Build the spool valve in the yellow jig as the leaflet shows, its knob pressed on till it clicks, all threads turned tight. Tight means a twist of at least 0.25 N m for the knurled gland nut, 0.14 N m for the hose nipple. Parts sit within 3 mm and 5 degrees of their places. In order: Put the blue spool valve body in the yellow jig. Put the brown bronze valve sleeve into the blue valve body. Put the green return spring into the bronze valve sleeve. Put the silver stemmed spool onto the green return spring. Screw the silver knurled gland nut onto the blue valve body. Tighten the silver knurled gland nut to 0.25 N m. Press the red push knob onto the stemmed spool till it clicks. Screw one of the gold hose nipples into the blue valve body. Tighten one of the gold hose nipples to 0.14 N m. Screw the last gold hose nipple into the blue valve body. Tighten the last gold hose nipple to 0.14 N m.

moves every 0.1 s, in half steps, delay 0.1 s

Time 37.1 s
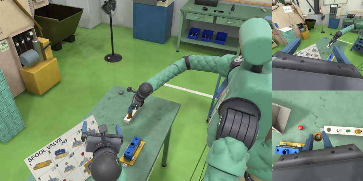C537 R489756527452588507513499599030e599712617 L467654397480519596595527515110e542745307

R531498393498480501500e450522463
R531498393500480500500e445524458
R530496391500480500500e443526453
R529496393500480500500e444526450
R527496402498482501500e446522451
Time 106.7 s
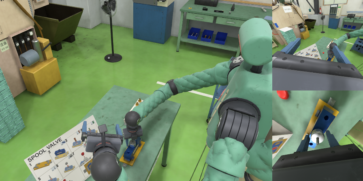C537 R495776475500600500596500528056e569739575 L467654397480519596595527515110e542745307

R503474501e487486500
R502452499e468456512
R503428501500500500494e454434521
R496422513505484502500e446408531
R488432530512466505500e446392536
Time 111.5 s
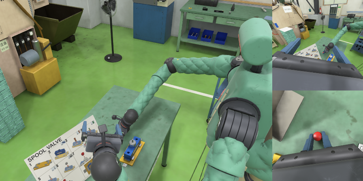C537 R465792503450587499499500600028e566708599 L467654397480519596595527515110e542745307

R503468501
R505444497
R512424492500498500500e488464508
R521408483500496500500e488456511
R529406474500494500500e487456509
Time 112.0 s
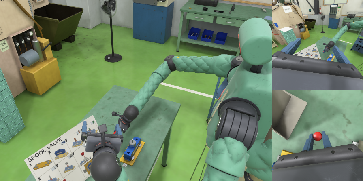C537 R466782502450587499498500600028e566703601 L467654397480519596595527515110e542745307

R544414462500494500500e487464505
R554426452500492500500e487474500
R562440442500490500500e486486494
R571454435500488500500e483492488
R574466434500488500500e480498483
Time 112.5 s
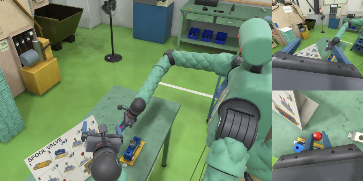C537 R478760490450587496491500600028e563694603 L467654397480519596595527515110e542745307

R576476433500488500500e479506481
R577490448500490500500e488512486
R576502469500492500500e502516495
R555506490e511516504
R538508503499498498500e512510505
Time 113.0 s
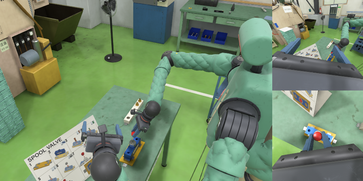C537 R497756476450586491482500598028e561695600 L467654397480519596595527515110e542745307

R519506506
hold
R502498499
hold
hold
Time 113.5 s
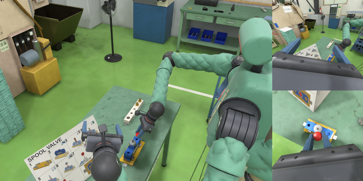C537 R502758476451587490481500598028e563697601 L467654397480519596595527515110e542745307

hold
hold
hold
hold
R493498499
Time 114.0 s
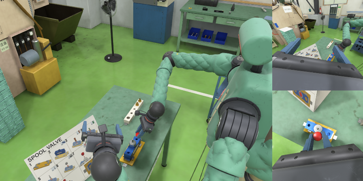C537 R502757476451587490481500598028e563697601 L467654397480519596595527515110e542745307

R480500496
R468504494
R463506494
R474512497
R491516500e494504492
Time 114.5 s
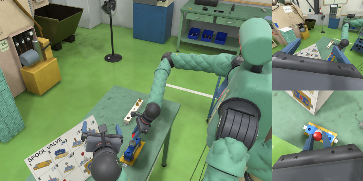C537 R495759475451587491481500598028e560697599 L467654397480519596595527515110e542745307

R500516500
R503512501
R504512500
R503510501
R503506501
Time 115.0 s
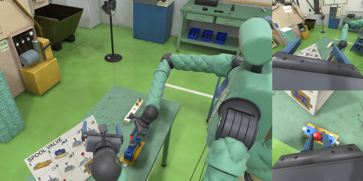C537 R494763474451587490481500598028e560699598 L468654397480519596595527515110e542745307

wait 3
R503498501
hold
hold
R503502501
R503506501
R503510501
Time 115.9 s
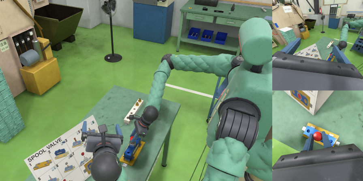C537 R494764474451587490481500598028e561700598 L467654397480519596595527515110e542745307

R500516500
R500520500
R501526502
R499528503
R499530503
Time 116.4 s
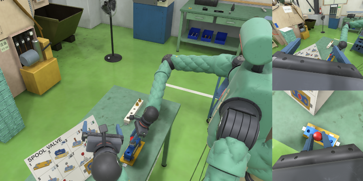C537 R494765474450586490481500598028e561701598 L468654397480519596595527515110e542745307

R499532503
hold
hold
R501522502
R504512503e493500495
R504504503e491494496
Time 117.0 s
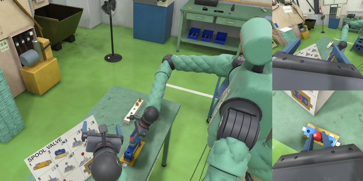C537 R494765474449586490481500598028e561701598 L468654397480519596595527515110e542745307

R504498503e492492497
R505494502
R505492502
hold
hold
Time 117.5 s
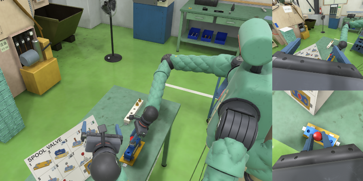C537 R494764474451587490481500598028e560700598 L467654397480519596595527515110e542745307

hold
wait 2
R504492503500500500522
hold
hold
R504494500
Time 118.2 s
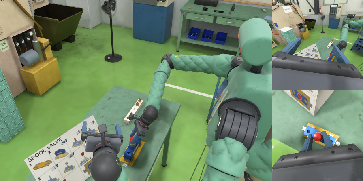C537 R494764475451586490481501598045e561700598 L467654397480519596595527515110e542745307

hold
hold
R504492503
R508480503
R513462509502496499489
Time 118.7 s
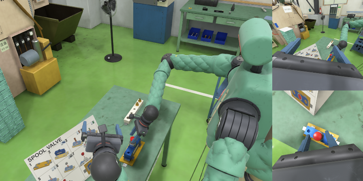C537 R494762475451587490481501598050e561699598 L467654397480519596595527515110e542745307

R520442517502488499500e505454524
R521448541502472495500e526432547
R517480574504448489500e555422569
R513506592505434488500e565418571
R511516593506434490500e556422557
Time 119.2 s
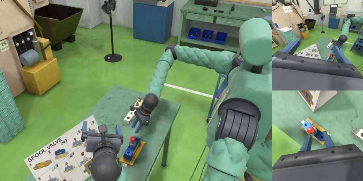C537 R498755488462590478449499586039e571681613 L468654397480519596595527515110e542745307

R509520594508434489500
R507522590511436490500
R507518590512436492500e522438521
R510520596513432494500e516444514
R510520600513432494500e518462513
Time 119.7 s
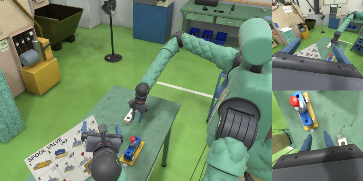C537 R500760511484594471411499546039e580667621 L467654397480519596595527515110e542745307

R510522605515428495500
R510522605515428499500
R509522607516428501500
R507522608517428503500e513492507
R504522606516428505500e509492504
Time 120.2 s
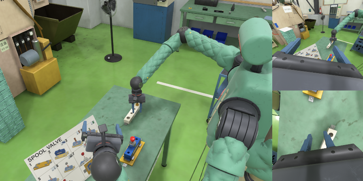C537 R502767542504598482403499475039e588659625 L467654397480519596595527515110e542745307

R504522606514428506500e512496505
R504520606513428509500e514496506
R504522606513428509500
R501518600512432510500
R501516587507442510500
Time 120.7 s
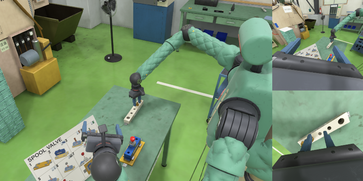C537 R502774570504600497439500421039e595658629 L467654397480519596595527515110e542745307

R501512564506456508500
R501506538504474507500
R501500515502488504500
R503498505
hold
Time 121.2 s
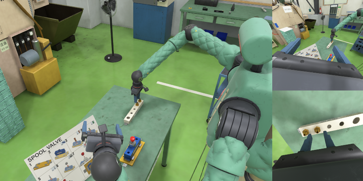C537 R502776580500600500459500409039e600658630 L467654397480519596595527515110e543745307

hold
hold
hold
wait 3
R504510500e480504492
R504522500e480512492
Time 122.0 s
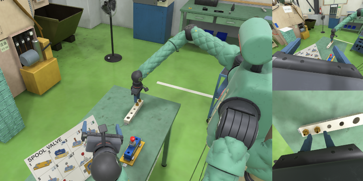C537 R502776580500600500459500409039e600658630 L467654397480519596595527515110e542745307

R504536500e480520492
R505544502e483528493
R504536500
R504526498
R503512501
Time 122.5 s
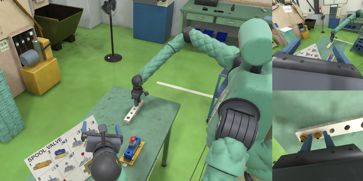C537 R502787580500600500459500409039e597663629 L467654397480519596595527515110e542745307

hold
hold
R503498501500500500480
hold
hold
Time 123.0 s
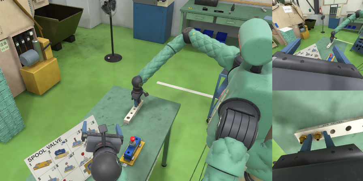C537 R502787580500600500459500409039e597663629 L467654397480519596595527515110e542745307

hold
hold
hold
R503484501
R502468499
R503442492
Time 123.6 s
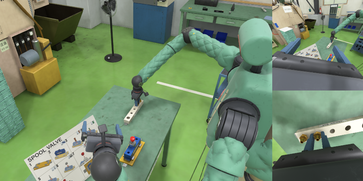C537 R502785580500600500459500409023e597663629 L467654397480519596595527515110e542745307

R504422482500496500500
R505420457500488500500e489464496
R506434428500482500500e472466489
R507454407500478500500
R507470398499476498500
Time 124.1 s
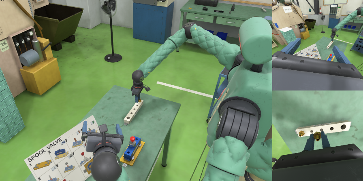C537 R503768568499600500468500405023e597654630 L468654397480519596595527515110e543745307

R506476396499476498500
R506476396500476500500e435496468
R508476395500476500500e434494466
R508476395498476501500e432490463
R505474394498474501500e427490456
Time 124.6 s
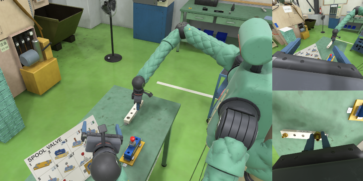C537 R504762540500600500490500400023e583651623 L467654397480519596595527515110e542745307

R502474398500476500500e428498455
R502478398500476500500e426500450
R501478394500474500500
R498474398498476501500
R497476396498476501500
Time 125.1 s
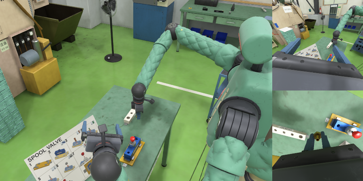C537 R503755508500600500516500401023e561648608 L467654397480519596595527515110e543745307

R494474398500476500500e425496430
R492474394500474500500e425496426
R485476395500474500500e427500422
R478476399498476501500e431496421
R467482407498478501500
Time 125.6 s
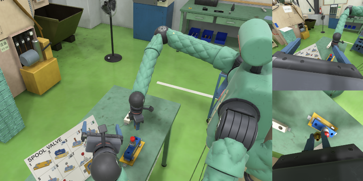C537 R500750482500600501537501407023e545647592 L467654397480519596595527515110e542745306

R459494413500478500500
R459528427500480500500
R467562447498486501500
R479582468498492501500
R493584486499496503500
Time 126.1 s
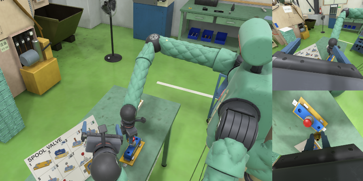C537 R489760462501600500552500415023e530656571 L467654397480519596595527515110e542745307

R501562497
R503536501
R503514501500500500500
hold
hold
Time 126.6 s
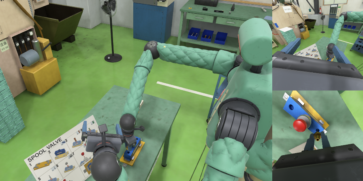C537 R489770461500600500553500415023e529662569 L468654397480519596595527515110e542745307

hold
hold
hold
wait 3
R504508500
R505518502
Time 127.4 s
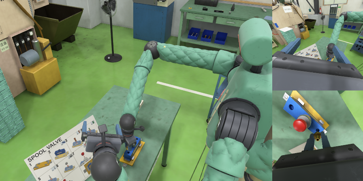C537 R489770462500600500553500415023e529662569 L467654397480519596595527515110e542745307

R505522502
R503520501e495512489
R503516501e495510489
R503510501
R503508501
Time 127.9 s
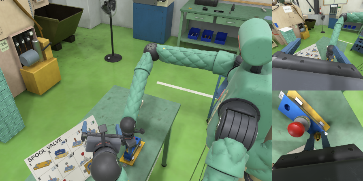C537 R489776462500600500553500415023e528665568 L467654397480519596595527515110e542745307

R503508501
R503504501
hold
hold
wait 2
R503500501500542500500
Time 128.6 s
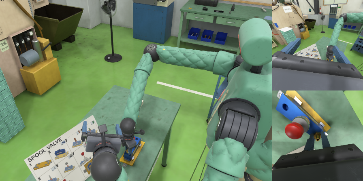C537 R489778462500600500553500415023e528666567 L467654397480519596595527515110e542745307

R503500501500586500500
R503500501500606500500
R503500501500606500500
R503500501500606500500
R503500501500606500500
